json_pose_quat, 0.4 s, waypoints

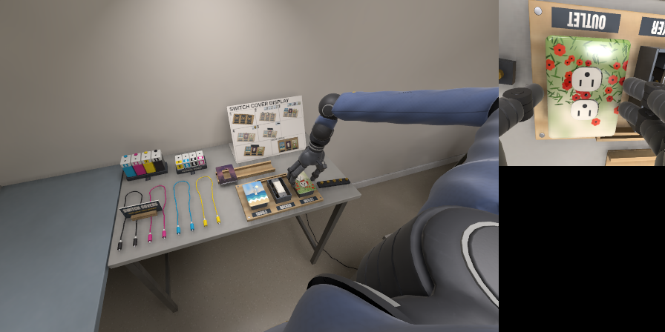R 555 -609 927, 3 11 -99, 23 97 12, 87, tips 0 -54 176, 15 55 178, -15 55 178. Base. Head -32 43. Camera 125 -54 1633, 62 -38 -69, -53 -85 0
{"arm": {"position": [0.555, -0.609, 0.927], "rotation": [0.010, 0.118, 0.991, 0.058], "gripper": 0.087, "thumb": [0.000, -0.054, 0.176], "index": [0.015, 0.055, 0.178], "middle": [-0.015, 0.055, 0.178]}, "base": [0.000, 0.000, 0.000], "head": [-0.557, 0.750]}

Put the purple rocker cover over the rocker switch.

{"arm": {"position": [0.555, -0.610, 0.935], "rotation": [0.011, 0.118, 0.991, 0.057], "gripper": 0.086, "index": [0.015, 0.053, 0.178], "middle": [-0.015, 0.054, 0.178]}}
